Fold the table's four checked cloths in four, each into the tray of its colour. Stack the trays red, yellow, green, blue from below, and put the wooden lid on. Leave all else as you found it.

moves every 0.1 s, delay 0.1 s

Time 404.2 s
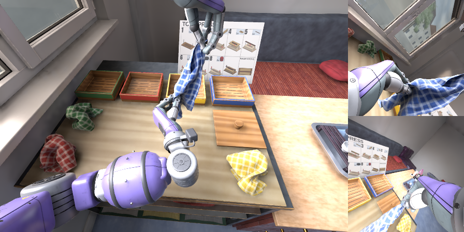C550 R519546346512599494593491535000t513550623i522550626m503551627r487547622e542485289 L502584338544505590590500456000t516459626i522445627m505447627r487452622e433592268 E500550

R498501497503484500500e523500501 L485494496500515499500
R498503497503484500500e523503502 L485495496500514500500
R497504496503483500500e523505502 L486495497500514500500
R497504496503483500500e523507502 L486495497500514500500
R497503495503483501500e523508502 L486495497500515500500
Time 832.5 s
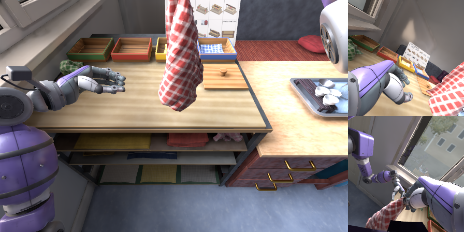C550 R505516339484598490402482487000t515556621i523557627m503546622r487547622e562517299 L464566334591538519520500402022t515472624i521434626m504434626r487434621e431601246 E500550

hold
hold
hold
hold
hold
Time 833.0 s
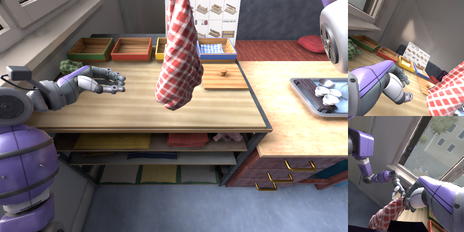C550 R505516339484598490402482487000t515556621i523557627m503546622r487547622e562517299 L464566334591538519520500402022t515472624i521434626m504434626r487434621e431601246 E500550

hold
hold
hold
hold
hold
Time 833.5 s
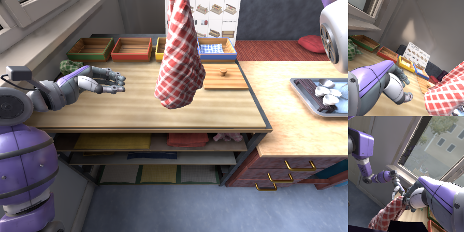C550 R505516339484598490402482487000t515556621i523557627m503546622r487547622e562517299 L464566334591538519520500402022t515472624i521434626m504434626r487434621e431601246 E500550

hold
hold
hold
hold
hold
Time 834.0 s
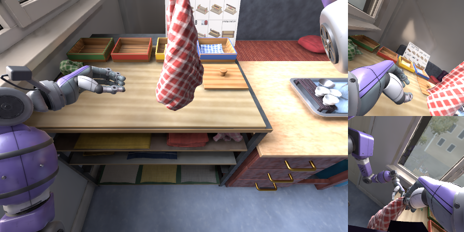C550 R505516339484598490402482487000t515556621i523557627m503546622r487547622e562517299 L464566334591538519520500402022t515472624i521434626m504434626r487434621e431601246 E500550

hold
hold
hold
hold
hold
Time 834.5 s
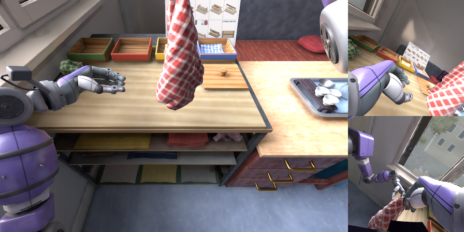C550 R505516339484598490402482487000t515556621i523557627m503546622r487547622e562517299 L464566334591538519520500402022t515472624i521434626m504434626r487434621e431601246 E500550

hold
hold
hold
hold
hold
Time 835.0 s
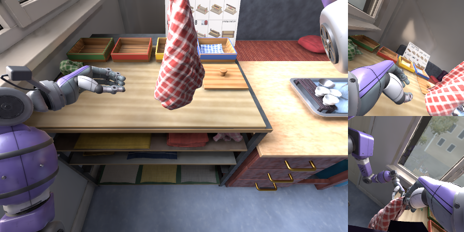C550 R505516339484598490402482487000t515556621i523557627m503546622r487547622e562517299 L464566334591538519520500402022t515472624i521434626m504434626r487434621e431601246 E500550

hold
hold
hold
hold
hold
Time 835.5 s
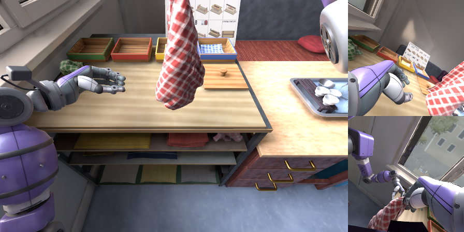C550 R505516339484598490402482487000t515556621i523557627m503546622r487547622e562517299 L464566334591538519520500402022t515472624i521434626m504434626r487434621e431601246 E500550

hold
hold
hold
L504500506499504499500t500499500i500501500m500501500
L508500514499508499500
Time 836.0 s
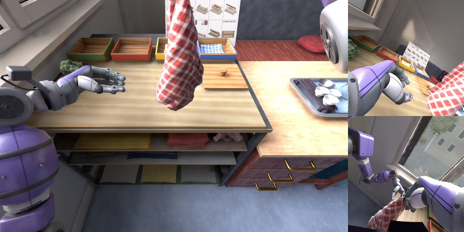C550 R505516339484598490402482487000t515556621i523557627m503546622r487547622e562517299 L464566334591538519520500402022t515472624i521434626m504434626r487434621e431601246 E500550

L512500522500513498500
L515501526500515497500
L517501527500517497500
L518501526500517497500
L518501523500517497500
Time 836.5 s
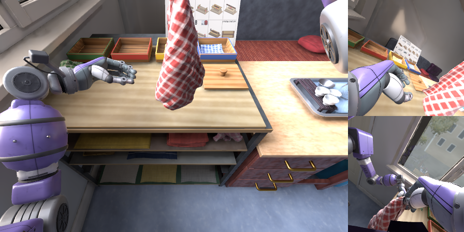C550 R505516339484598491402483487000t515556621i523557627m503546622r487547622e562517299 L471566343594534497498499400021t515471624i521435626m504435626r487434621e431595260 E500550

L519502520499517497500
L519502516499517498500
L520501513500517497500
L521501509500517497500
L522502506499517497500e505476524
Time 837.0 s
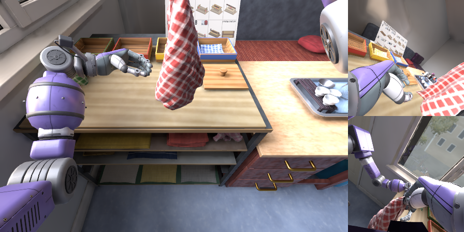C550 R505516339484598491402483487000t515556621i523557627m503546622r487547622e562517299 L479566351591529470469499405021t515471624i521435626m504435626r487434621e434583277 E500550

L524502504498516497500e504474523
L523503503498516497500e507472523
L523502503498516497500
L520503502498515498500
L515502499499510499500
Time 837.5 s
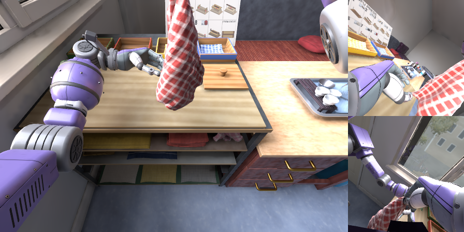C550 R505516339484598491402483487000t515556621i523557627m503546622r487547622e562517299 L491567353579523443442500419021t515471624i521435626m504435626r487434621e439569290 E500550

L511501497
L509501495500501500500
L509501494
L508502491
L507501490
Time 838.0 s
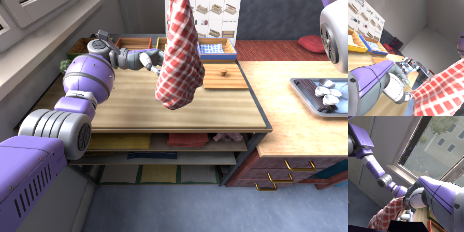C550 R505515339484598490402483487000t515556621i523557627m503546622r487547622e562517299 L498568351572521434432500427021t515471624i521435626m504435626r487434621e444566292 E500550

L505501488
L504500488e493514490
L502500489e491511491
L501500491e492508493
L501500494
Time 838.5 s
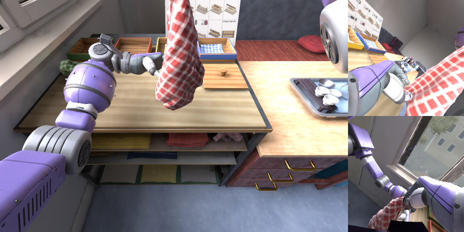C550 R505515339484598490402482487000t515556621i523557627m503546622r487547622e561517299 L501568345572521434432500426021t515471624i521435626m504435626r487434621e442573287 E500550

hold
hold
hold
hold
hold
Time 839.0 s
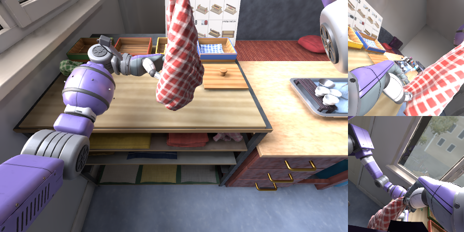C550 R505515339484598490402482487000t515556621i523557627m503546622r487547622e561517299 L501568344572521434432500426021t515471624i521435626m504435626r487434621e441575286 E500550

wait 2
Lt500499500i500503500m500502500r500502500
Lt500496500i500506500m500506500r500505500
Li500506500
Lt500496500i500506500m500506500r500505500
Lt500496500i500506500m500506500r500505500
Lt499496500i500506500m500506500r500505500
Lt499496500i500507499m500506499r500505500
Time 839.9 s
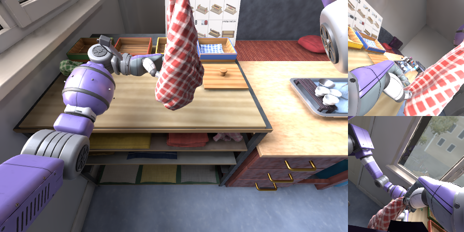C550 R505515339484598490402482487000t515556621i523557627m503546622r487547622e561517299 L501568344572521434432500426008t516466624i521443626m504443626r487441622e441575286 E500550

Lt500496500i500507499m500506499r500505500
Lt500495500i500506499m500506500r500505500
Lt500495500m500505500r500505500
Lt500494500r500505500
Lt500492499r500505500
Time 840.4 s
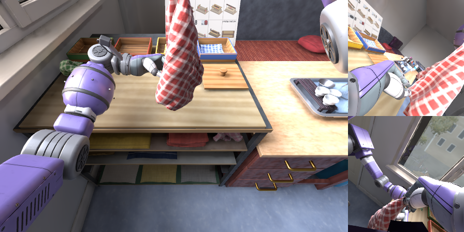C550 R505515339484598490402482487000t515556621i523557627m503546622r487547622e561517299 L501568344572521434432500426000t515463625i522450626m504451626r487448622e441575286 E500550

Lt502485495i498509497m501505498
Lt504469486i497518492m501510495
Lt506457474i496527486m502514492
Lt507456473i496527485
Lt507458474
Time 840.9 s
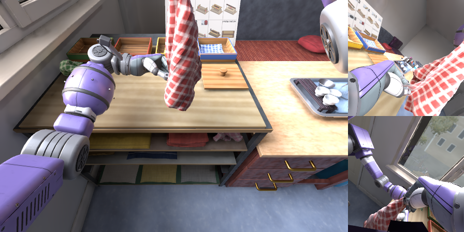C550 R505515339484598490402483487000t515556621i523557627m503546622r487547622e561517299 L501568344572521434432500426000t514459625i522449626m503455625r487453622e441574286 E500550

Lt508463477 B500502497
Lt508466478m503513492 B501507491
B502514483
B504520475
B505526468
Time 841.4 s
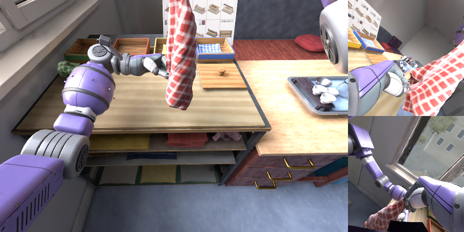C550 R505516339484598491402482487000t515556621i523557627m503546622r487547622e561517299 L501568344572521434432500426000t513452622i523450626m503453626r487453622e440575286 E500550

B506530462
B506534458
B507535456
B507536454
B507536455
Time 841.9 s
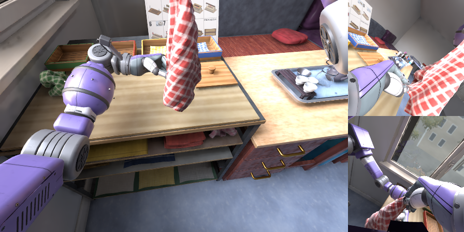C550 R505516339484598491402482487000t515556621i523558627m503546622r487547622e562517299 L501568344572521434432500426000t513451622i523450626m503452627r487453622e441574286 E500550

B507534457
B506531461
B505526466
B504521472
B503515481
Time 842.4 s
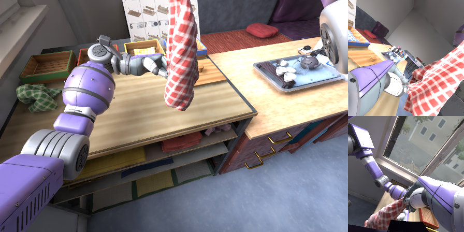C550 R505516339484598490402483487000t515556621i523558627m503546622r487547622e562517299 L501568344572521434432500426000t513451622i523449626m503452626r487453622e441574286 E500550

B501509489
hold
hold
hold
hold
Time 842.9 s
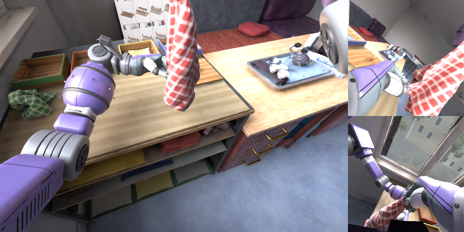C550 R505516339484598490402483487000t515556621i523558627m503546622r487547622e562517299 L501568344572521434432500426000t513451622i523449626m503452626r487453622e441574286 E500550

hold
hold
hold
R500500500 L500500500
hold
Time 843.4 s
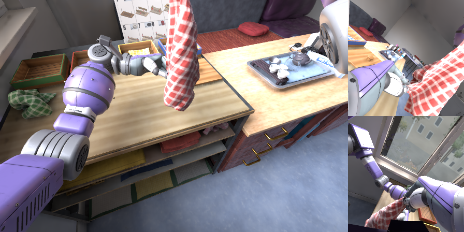C550 R505516339484598490402483487000t515556621i523558627m503546622r487547622e561517299 L501568344572521434432500426000t513451622i523449626m503452626r487453622e441574286 E500550

Lm502514491
R500499499 L499500500
R497500496502499500500 L495498501503500502500
R493500492504498501500 L489496503506500505500e487492503
R489501486506498501500 L483492504509500509500e480486505
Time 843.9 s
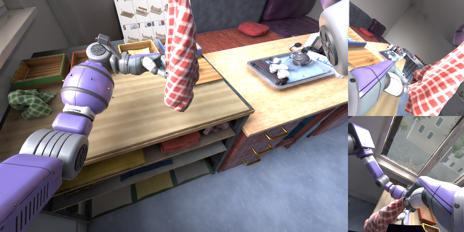C550 R504516338484598492403483485000t515556621i523558627m503546622r487547622e562518299 L499567344571524434432500426000t513451621i523449626m504452626r487453622e440574286 E500550

R486502482507497502500 L478489506511500511500e479483506
R486504480508497502500 L477488506512500511500t507468479
R486505480508497502500 L478487506512500511500
R486506479508497502500 L478486507512500511500
R486507479508497502500 L477486507512500511500
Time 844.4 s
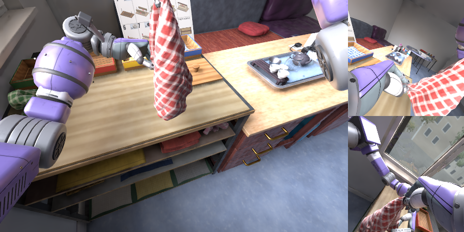C550 R497517329481598505404483478000t515556621i523558627m503546622r487547622e565524299 L488563347565549442432502427000t513450621i523449626m504452626r487453622e431566289 E500550

R487508480508498502500 L478485506512501510500
R486509480509498502500 L478483506512501510500
R487510481508497503500 L480483506512501510500
R486511481508496503500 L480481505513501510500
R487512483508497502500 L480482504513500510500
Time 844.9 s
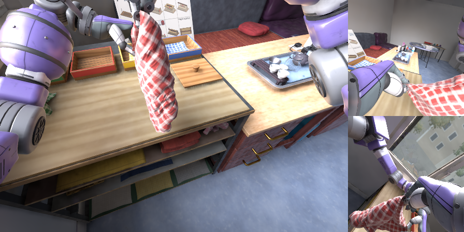C550 R489522319477595519406483471000t515556621i523558627m503546622r487547622e567531298 L477555351553571454430506428000t513450621i523449626m504451627r487453622e425557292 E500550

R486513484508497502500 L481482503513500510500
R486513485508497503500 L481481502514501510500
R486512486508496503500 L483482500514502510500
R486511487508496503500 L482482499514501510500
R485512488508497503500 L483482499514501509500
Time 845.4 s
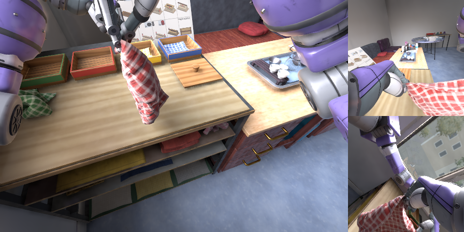C550 R482527312472591530408484464000t515556621i523558627m503546622r487547622e567538298 L467547353540587471428510431000t513449621i523449626m503450627r487453622e419550292 E500550

R484512489508497503500 L483482498514501509500
R484511490508497503500 L483484497513502509500
R483510491508498503500 L483484496514502509500
R483510491507498503500e496506499 L483485495513502508500
R486508493506498502500 L487489495511501507500
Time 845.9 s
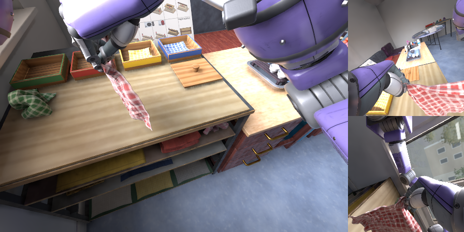C550 R473534307465584542411485457000t515557621i523558627m503546622r487547622e565544298 L457538352523597496424516437000t513449621i523449626m503449627r487453622e413545289 E500550

R491506495505499502500 L491492496508501505500
L496497498t507470480
R499501499 L498499500
hold
hold
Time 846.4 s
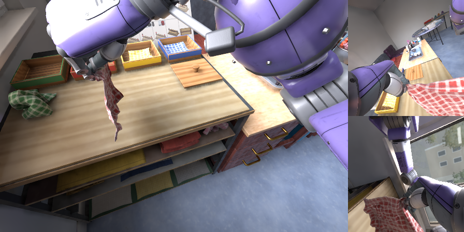C550 R470536305463581546412485455000t515557620i523558627m503546622r487547622e564546297 L453536352518598505423517439000t513449621i523449626m503449627r487453622e409545287 E500550

hold
hold
hold
hold
hold
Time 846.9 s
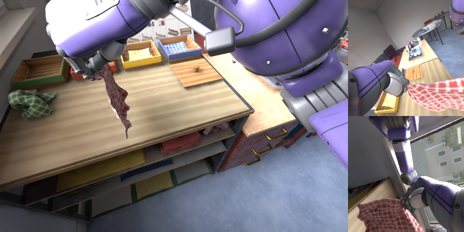C550 R470536305463581546412485455000t515557620i523558627m503546622r487547622e564546297 L453536352518598505423517439000t513449621i523449626m503449627r487453622e409544287 E500550

hold
hold
hold
hold
hold
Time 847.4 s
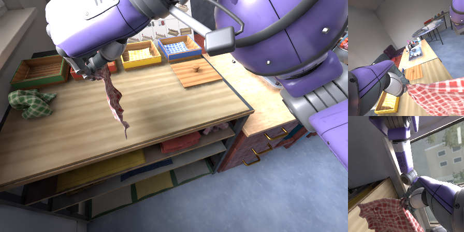C550 R470536305463581546412485455000t515557620i523558627m503546622r487547622e564546297 L453536352518598505423517439000t513449621i523449626m503449627r487453622e409544287 E500550

hold
hold
hold
hold
hold
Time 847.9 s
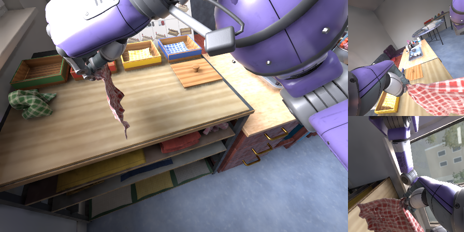C550 R470536305463581546412485455000t515557620i523558627m503546622r487547622e564546297 L453536352518598505423517439000t513449621i523449626m503449627r487453622e409544287 E500550

hold
hold
hold
hold
hold
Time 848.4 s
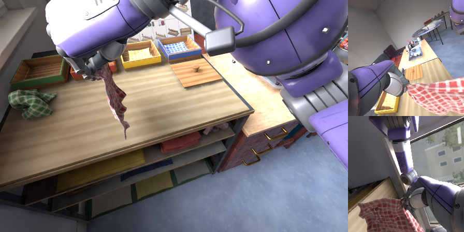C550 R470536305463581546412485455000t515557620i523558627m503546622r487547622e564546297 L453536352518598505423517439000t513449621i523449626m503449627r487453622e409544287 E500550

hold
hold
hold
hold
hold
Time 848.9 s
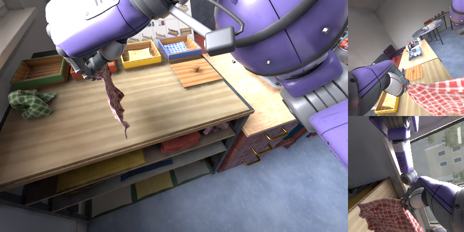C550 R470536305463581546412485455000t515557620i523558627m503546622r487547622e564546297 L453536352518598505423517439000t513449621i523449626m503449627r487453622e409544287 E500550

hold
hold
hold
R502502501500501500500 L503496499
R505505503500502500500 L506491497501499501500
R509509505500503500500 L510486495501498501500
